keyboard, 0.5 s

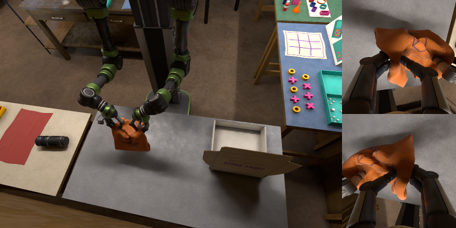R -375 950 438, 22 91 -35, -94 29 15, 5, tips 0 -10 142, 12 11 145, -12 12 145. L -262 950 420, -31 91 -27, -95 -27 15, 3, tips 0 9 142, 12 -11 145, -12 -11 145. Base. Camera 1943, -8 88 47, 100 9 0

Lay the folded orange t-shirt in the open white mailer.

R> d21 r45 w13 k3 e1 j1 x5 L> d21 r45 w14 k3 q1 j1 x3
